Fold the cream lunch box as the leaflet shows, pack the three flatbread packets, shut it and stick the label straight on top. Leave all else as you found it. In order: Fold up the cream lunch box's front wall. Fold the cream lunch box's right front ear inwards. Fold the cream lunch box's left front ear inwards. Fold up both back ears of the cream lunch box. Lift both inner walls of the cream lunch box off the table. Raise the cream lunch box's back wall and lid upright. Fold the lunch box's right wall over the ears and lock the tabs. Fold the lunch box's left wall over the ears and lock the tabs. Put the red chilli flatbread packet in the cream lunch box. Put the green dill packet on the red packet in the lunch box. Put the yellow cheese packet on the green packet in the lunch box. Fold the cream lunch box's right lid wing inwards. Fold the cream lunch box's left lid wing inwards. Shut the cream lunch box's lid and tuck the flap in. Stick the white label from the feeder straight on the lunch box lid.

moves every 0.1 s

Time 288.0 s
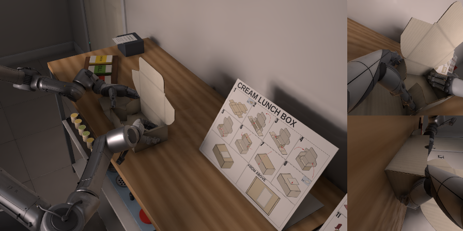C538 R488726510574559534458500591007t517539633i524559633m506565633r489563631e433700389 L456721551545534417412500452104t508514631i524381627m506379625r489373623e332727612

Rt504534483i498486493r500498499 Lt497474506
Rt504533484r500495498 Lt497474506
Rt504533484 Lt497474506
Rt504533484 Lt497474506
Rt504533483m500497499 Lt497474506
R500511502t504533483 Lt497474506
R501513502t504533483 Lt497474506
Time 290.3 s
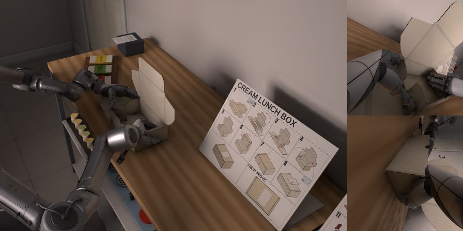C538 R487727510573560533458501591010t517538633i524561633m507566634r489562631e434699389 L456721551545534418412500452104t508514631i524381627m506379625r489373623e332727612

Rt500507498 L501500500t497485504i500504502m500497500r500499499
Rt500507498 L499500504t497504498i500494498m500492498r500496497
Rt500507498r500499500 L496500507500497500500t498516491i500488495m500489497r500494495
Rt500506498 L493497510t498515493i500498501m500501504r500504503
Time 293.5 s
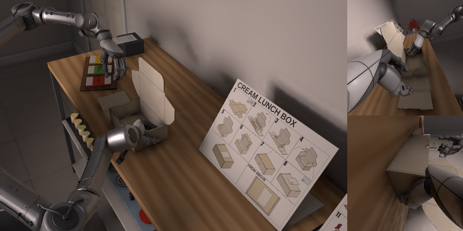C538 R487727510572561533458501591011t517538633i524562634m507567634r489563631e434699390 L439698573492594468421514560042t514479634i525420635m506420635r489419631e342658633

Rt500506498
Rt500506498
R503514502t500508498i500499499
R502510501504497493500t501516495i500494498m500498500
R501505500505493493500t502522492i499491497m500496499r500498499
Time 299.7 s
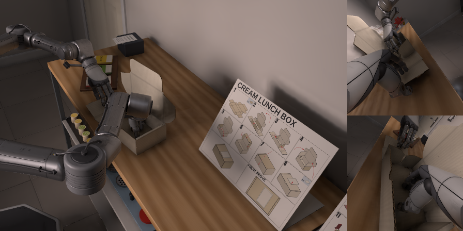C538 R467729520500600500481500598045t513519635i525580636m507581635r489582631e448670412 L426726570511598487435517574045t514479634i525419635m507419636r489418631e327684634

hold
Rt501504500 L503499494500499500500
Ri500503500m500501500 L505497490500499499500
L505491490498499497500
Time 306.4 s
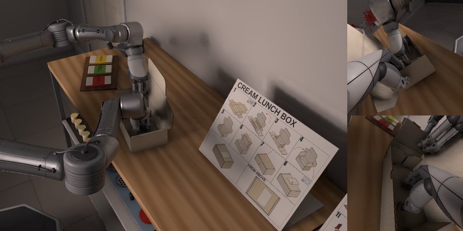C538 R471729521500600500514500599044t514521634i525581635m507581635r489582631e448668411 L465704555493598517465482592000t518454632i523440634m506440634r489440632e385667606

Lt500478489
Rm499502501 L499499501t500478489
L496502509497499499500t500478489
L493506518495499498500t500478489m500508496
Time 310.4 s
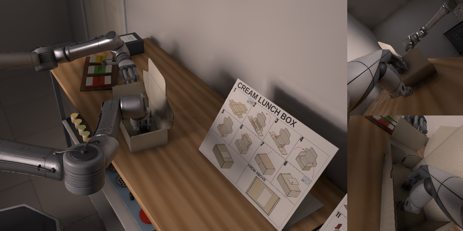C538 R471729521500600500515500599038t514523634i525576635m506578635r489582631e448668411 L458716574526570434474571566049t513482634i525417635m506416635r489416632e356704617

L510501475490500496500t500503500i500497500m500496500r500497500e508516486
Ri500505501 L510502473490500496500i500497500e509517484
L510502472492500497500t500503500i500497500r500498500
L509499472t499504500i500496500m500497500r500496500
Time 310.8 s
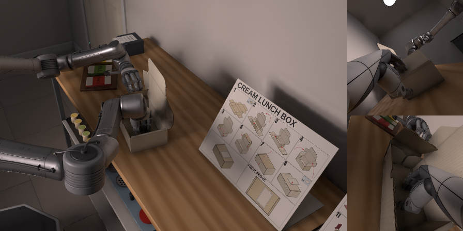C538 R471729521500600500515500599038t514523633i525576635m506578635r489582631e448668411 L462716563530559425478581555056t513485634i525413635m506412635r489413632e359711612

L509497473r500497500
L509495475502500501500t499505500i500495500m500493500r500494500
L508497479504500502500t499504500m500493500
L505499484506500502500
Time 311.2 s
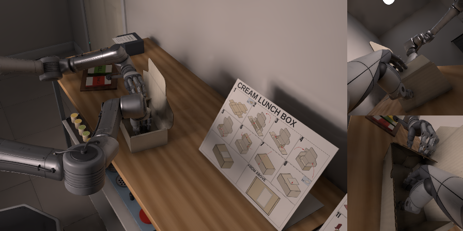C538 R471729521500600500515500599038t514523633i525576635m506578635r489582631e448668411 L466714552529561426478579557067t512490634i525408635m506406635r488407632e363711609

L504500490506499502500t500497500i500502500m500501500r500503500e505489504
L502501496507499502500t501487499i499508500m500506500
L501502499507500502500t501490499i499505500m500505500r500507500
L501502500506500502500t500491500
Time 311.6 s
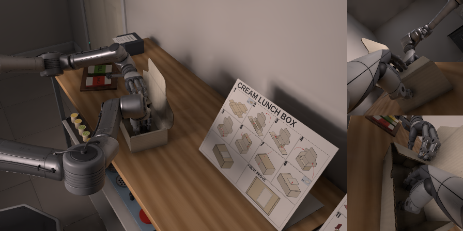C538 R471729521500600500515500599038t514523633i525576635m506578635r489582631e448668411 L467715550527569432475573564061t512487634i525411635m506409635r489410632e365706611

L501502500505500502500t500493500i500504500m500502500r500505500
Lt500493500i500505500m500503500
Lt499494500i500506500m500504500r500502500
Lt499494499r500502500
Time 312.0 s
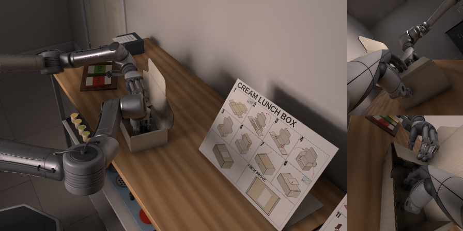C538 R471729521500600500515500599038t514523633i525576635m506579635r489582631e448668411 L467716551526572435474570567057t513484634i525413635m506411635r489415632e365704612

Lt499494499i500505500m500503500r500502500
Lt499493499i500505500r500502500
Lt499493500m500502500r500502500
Lt499492500m500502500
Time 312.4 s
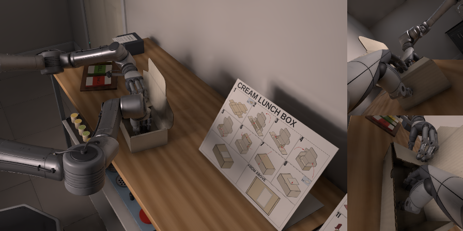C538 R471729521500600500515500599038t514523633i525576635m506578635r489582631e448668411 L467716551526572435474570567054t513484634i525415636m506413635r489417632e365705612

Lt499492499i500504499r500502500
L500501498504498498500t498492499
L500502497511495496500t498493499
L500502496515493494500t498493499i500503500
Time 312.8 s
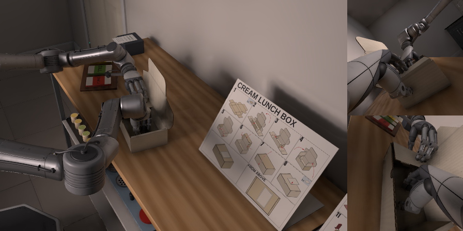C538 R471729521500600500515500599038t514523633i525576635m506578635r489582631e448668411 L467716551530576442473565571050t513482634i525416635m506414635r489419632e363703614

L500502496516492493500t498493499i500504500m500502500r500501500
L501503497517492493500t497493499i500504500r500502500
L501504497517492493500t497494499m500503500
L501504497517493493500t497495499i500504500r500502500
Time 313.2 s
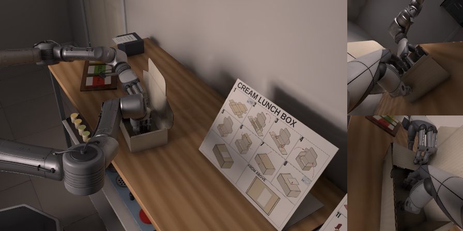C538 R471729521500600500515500599038t514523633i525576635m506579635r489582631e448668411 L468718551543584465470549581044t514478634i525419635m506417635r489421632e360696619

L501504497517494493500t497495500m500502500r500502500
L501505497517494493500t496496500i500504500m500502500
L501505497517495492500t496496500r500502500
L501505497517496492500t496495499i499504500m500502500r500502500
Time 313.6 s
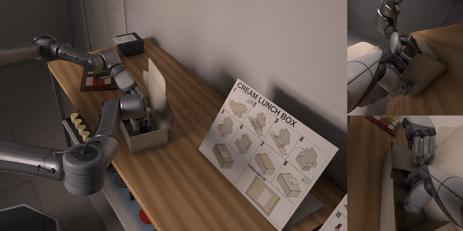C538 R471729521500600500515500599038t514523633i525576635m506579635r489582631e448668411 L468719551553584490467531589039t514476634i526422635m506419635r489423632e359691621

L502505498517496492500t497495499m500502500r500503500
L502506499517496491500t496494499i500504500m500503500
L502507500517497491500t496493498i500504499r500502500
L502506501516497490500t495492498i500505499m500503499
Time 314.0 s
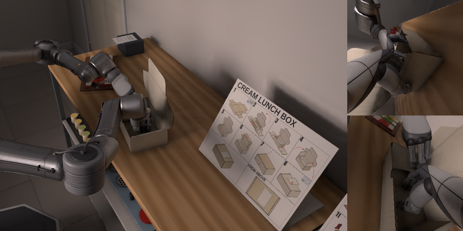C538 R471729521500600500515500599038t514523633i525576635m506579635r489582631e448668411 L469721551563577513465513593033t515473634i525425635m506422635r489426632e360696619

L502506502515498488500t495491498i500505499m500503499r500502500
L501506503514498486500t495491498
L501505504513498485500t494491498i500504499m500502500
L501504504509499489500t494491498i499505499m500502500r500501500
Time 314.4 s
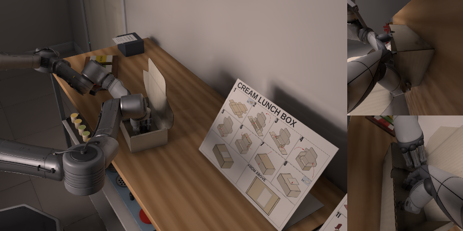C538 R471729521500600500515500599038t514523633i525576635m506579635r489582631e448668411 L470722553575559528463502593025t516468633i525427634m506425634r489428632e358705616

Lt494492498i499507499m500503500r500501500
L502502502502500498500t493492498i499508499r500502500
L502502502t493490497i499509498m500503499
Lt493488497i499510498m500503500r500502500
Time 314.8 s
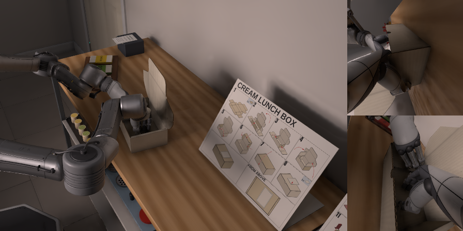C538 R471729521500600500515500599038t514523633i525576635m506579635r489582631e448668411 L470722553579554530464500593022t516467633i525428635m506428634r489430632e357708615

Lt493487496
Lt493486496i499511498m500503500r500502500
Lt493484495i499512497m500503499r500502500
Lt493483494i499513496m500503499
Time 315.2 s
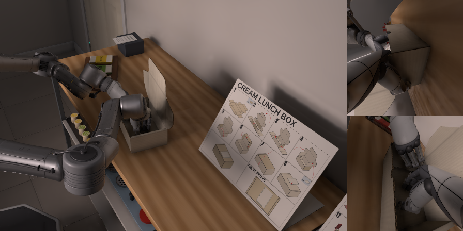C538 R471729521500600500515500599038t514523633i524576635m506579635r489582631e448668411 L469722553579554530464500593019t516466633i525429635m506432634r489432632e356708615

Lt493481494i499514496m500503499r500502500
Lt493480493
Lt493480493i498514496
Lt493478492i497515495m500502499r500501500
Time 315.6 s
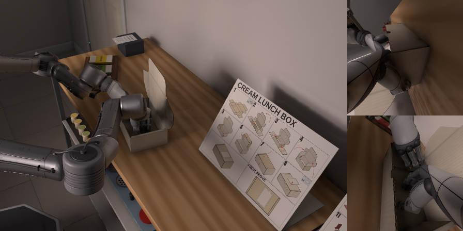C538 R471729521500600500515500599038t514523633i524576635m506579635r489582631e448668411 L470722553579554531464500593016t516464633i526430635m506435633r489434632e356708615

Lt492479493
L502505502t491483494i498513496m500501500
L503509503500500501500t492484495m500500501
L504513503t492486495i499512497m500499501
L504516503t492487495i499511497
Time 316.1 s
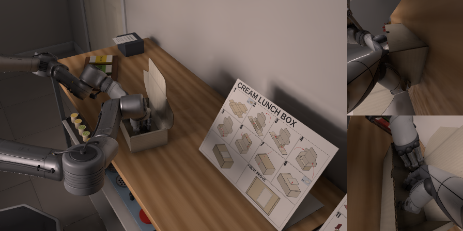C538 R471729521500600500515500599038t514523633i524576635m506579635r489582631e448668411 L470723553579554530464500593015t516464633i526433634m506435633r489434632e356709615

L504516503t493487496i499507499m500499500
L504517503t501485496i498505499
L503517503t501485496
Lt501485496
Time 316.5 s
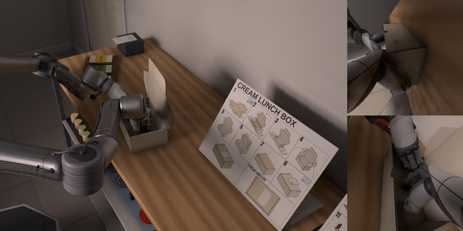C538 R471729521501600500514500599038t514524633i524577635m506579635r489582631e448668411 L470724553577556530463500593014t516465633i524437634m506434633r489434632e357708615

L504515504t501486496
Lt501486496
Lt501486496
Lt501486496i500502499m500499500
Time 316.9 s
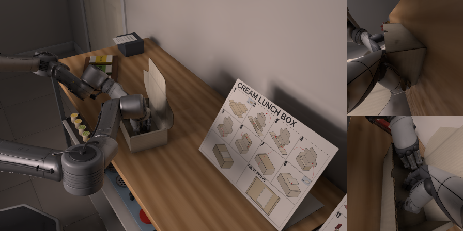C538 R471729521501600500514500599038t514524633i524577635m506579635r489582631e448668411 L470725553576557531463499593013t516465633i524437634m506434633r489434632e357708615

Lt501486496
Lt501487496
L504515504t501489497i500501500
L504515505t500490497i501500500
L504516506t500491498m500499501
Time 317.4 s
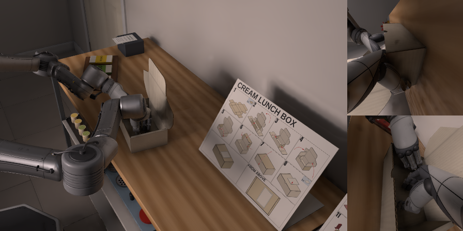C538 R471729521501600500514500599038t514524633i524577635m506579635r489582631e448668411 L470725553576558531463499593014t516465633i524437634m506433633r489434632e357708615

L504517506t500492498
Lt500492498i499500500
Lt500492498m500499500
Lt500492498
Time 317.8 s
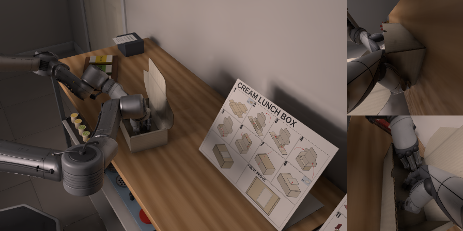C538 R471729520501600500514500599038t514524633i524577635m506580635r489582631e448668411 L470726553575559531462499593016t516466634i524436634m506432634r489434632e358707615

Lt500492498
Lt500492498
L504514507t500492498
Lt501490497i500502500m500501500
Lt502478492i500508497m500504498
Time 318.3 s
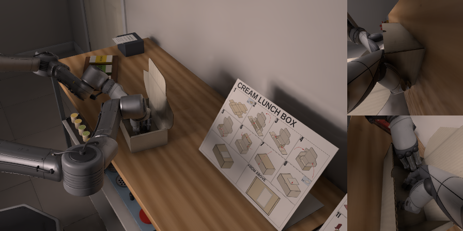C538 R471729520501600500514499599038t514524633i524577635m506580635r489582631e448668411 L470726553575559532462499592016t516465634i524435634m506432634r489434632e358708615

Lt504465484i499515494m500508497
Lt504464483i498516493
Lt504464483i498517493m500506498r500501500
Lt504464483r500502500
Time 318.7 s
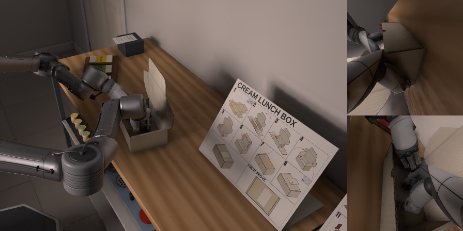C538 R471729520501600500514500599038t514524633i524577635m506580635r489582631e448668411 L470726553574558532461498592010t516463633i525437634m506437632r489435632e358708615

Lt504464483
Lt504465483
Lt504465483
L503511505t504465483
L503508504t504465483
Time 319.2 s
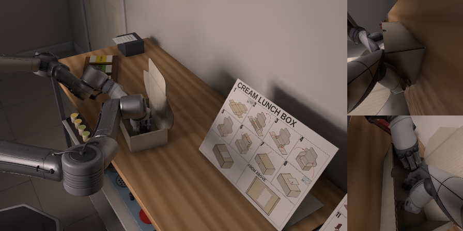C538 R471729521500600500514500599038t514524633i524577635m506579635r489582631e448668411 L470726554574558533461498592009t516463633i525437634m506438632r489436631e358708615

L502504503t504465483
L502501502t504465483
L502500502t504465483
Lt504466483i497514494
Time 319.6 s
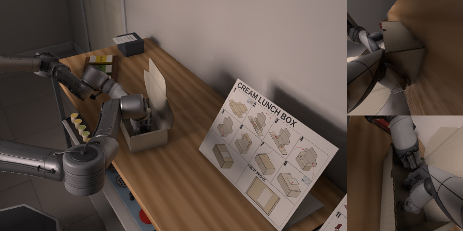C538 R471729521500600500515500599038t514523633i524576635m506579635r489582631e448668411 L470725554574558534460498592005t517461633i525441633m506439632r489436631e358708615

Lt504467483
Lt504467483i498511495
Lt504467483
Lt503467483
Lt503467483
L501505501t503467483
L501509501t503467483
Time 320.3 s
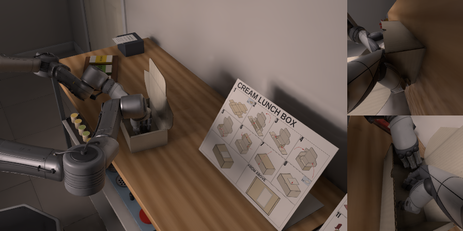C538 R471729521500600500515500599038t514523633i524576635m506579635r489582631e448668411 L470725554575557534460498592004t517461633i525441632m506439631r489436631e358709614

L501514501t503467483
L502517501t504467483i497512495
L502518502t504467483
Lt504467483
